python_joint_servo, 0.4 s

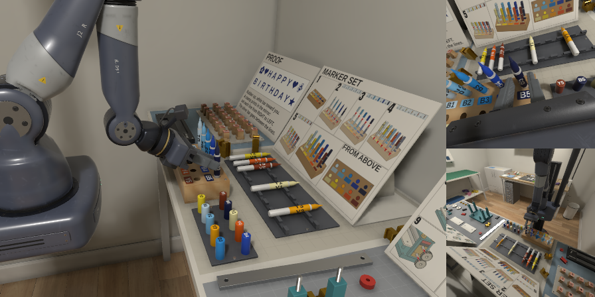R joints -5 43 139 -1 -61 1, 432 34 91, 85 9 -52, 10 -100 -1, 26. Torso joints 501. Base. Camera 247 -653 441, 27 87 -41, 96 -29 2
arm.servo_j([-0.079, 0.755, 2.433, -0.022, -1.070, 0.009])
arm.gripper.move(0.026)
torso.move(0.501)
base.move(0.000, 0.000, 0.000)

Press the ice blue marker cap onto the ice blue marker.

arm.servo_j([-0.005, 0.441, 2.403, -0.151, -0.516, 0.072])
